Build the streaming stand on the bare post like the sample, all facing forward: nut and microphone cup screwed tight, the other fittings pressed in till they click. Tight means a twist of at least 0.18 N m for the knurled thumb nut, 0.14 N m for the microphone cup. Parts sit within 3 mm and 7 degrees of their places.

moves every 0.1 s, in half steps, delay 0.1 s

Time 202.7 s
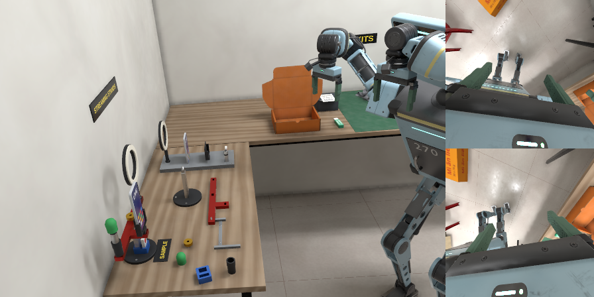C528 R595644617501600500446500584110e635609679 L628623536500600500445500584110e675601483

hold
R500496500e488508504 L500494500e493504500
R502482501e470516508 L502482501e483504500
R502468501e463508508 L502468501e484492501
R502456501499500502500e469492506 L502454501499500502500e495472507
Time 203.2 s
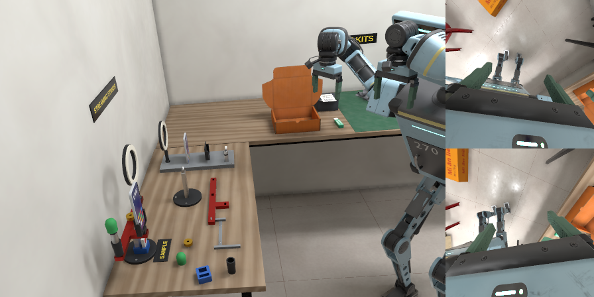C528 R596640617501600500446500584110e630611680 L628619536500600500445500583110e672600484

R502448501e477478501 L502446501e505458511
R502450501e486470500 L502450501e506456509
R500454500e490466500 L502454501e507456507
R500460500e494464501 L500460500e507458505
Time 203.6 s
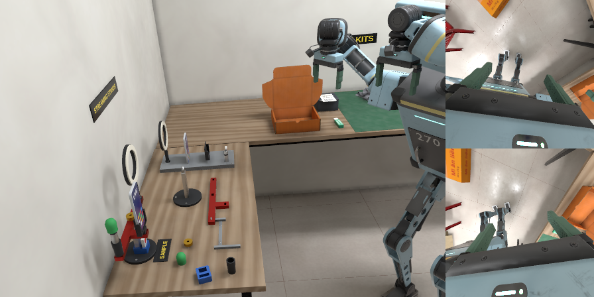C528 R596629617500600500446500584110e626605681 L629608536499600499445500584110e674591486

R500460500e496462502 L500462500e507460505
R500460500e497462501 L500462500e507460505
R498462499e497462501 L498462499e507462505
R498470499e496464502 L497470498e503466502
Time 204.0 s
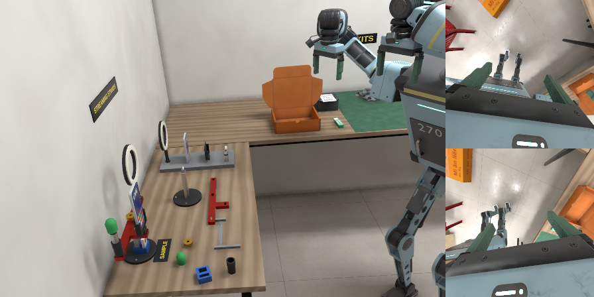C528 R596620617500600500446500584110e626596681 L629599536499600499445500584110e675582487

R497484498501500498500e495472504 L497484498501500498500e501474496
R497498498e493488500 L497498498
L497504498
R500502500 L498502499
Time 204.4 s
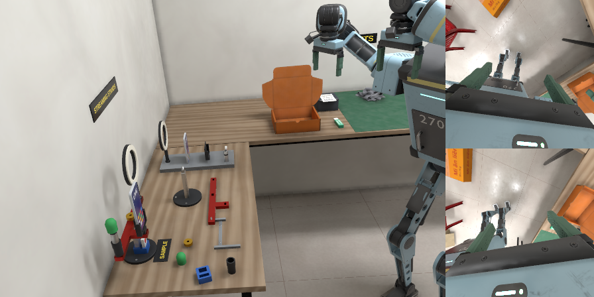C528 R595618617501600501446500584110e624593681 L628598535500600500445500583110e675579486

hold
hold
B501500499
B506499496
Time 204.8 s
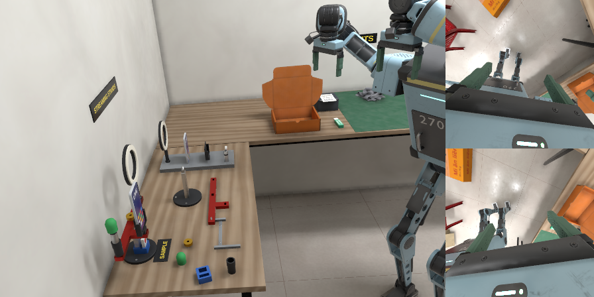C528 R595618617501600501446500584110e625593681 L628598536499600500445500584110e675579486

B514497491
B523495485
B531493479
B538492475
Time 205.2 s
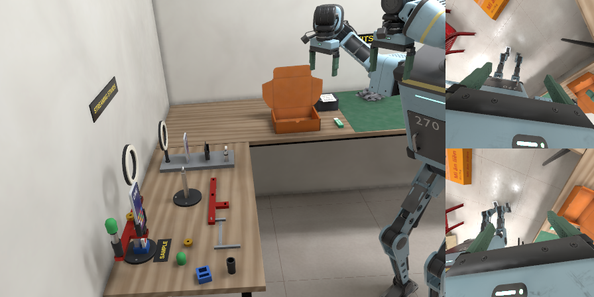C528 R589618619500600500449500586110e621593681 L618597536499600500449500586110e663579485

B544490470
B550489466
B556487462
B560486460
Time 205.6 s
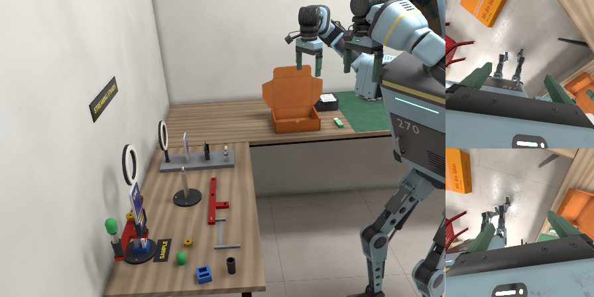C528 R573618623500600500458500591110e611593683 L594597538499600500458500591110e633579483

B563485457
B566485455
B568484454
B568484454
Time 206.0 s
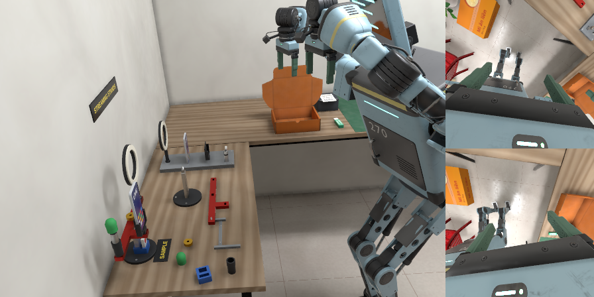C528 R553618632501600500471500596110e599593686 L562597545499600500470500596110e593579485

B567484454
B566484455
B564485457
B560486460
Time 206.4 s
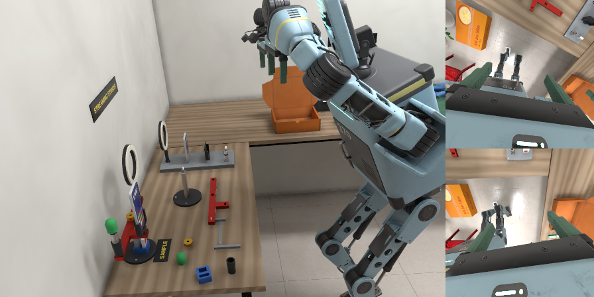C528 R534618645501600500484500599110e587593691 L531597557500600500484500599110e554579493

B555487463
B551489466
B545490469
B538492474
